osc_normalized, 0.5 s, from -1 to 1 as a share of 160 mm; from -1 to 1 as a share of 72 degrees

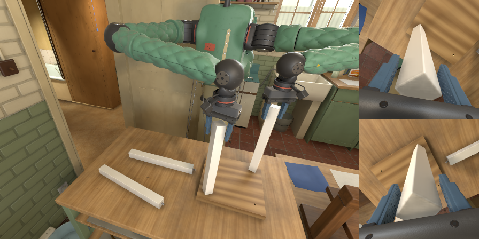R 739 179 342, 0 0 -100, -15 -99 0, 60. L 515 353 342, 0 0 -100, 49 -87 0, 60. Camera 1242 252 700, -78 -34 -53, -41 91 3

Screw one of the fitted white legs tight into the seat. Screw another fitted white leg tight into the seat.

[-0.003, 0.002, 0.001, -0.004, 0.004, 0.809, -0.09, 0.002, 0.001, -0.002, -0.002, 0.001, 0.810, -0.09]
